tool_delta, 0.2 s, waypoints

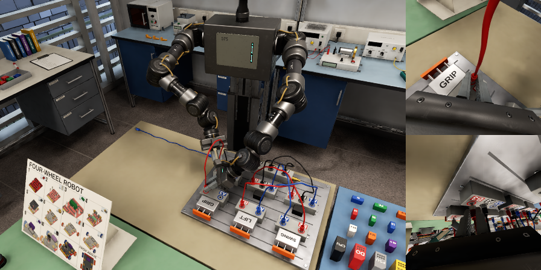R 32 860 869, 19 70 -69, 96 0 27, 12. L -18 861 743, -73 68 0, 0 0 100, 13. Base. Camera 940, -3 62 78, 100 4 0

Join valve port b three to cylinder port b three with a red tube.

R511498511500503500488 L489498511500497500487 B500500500
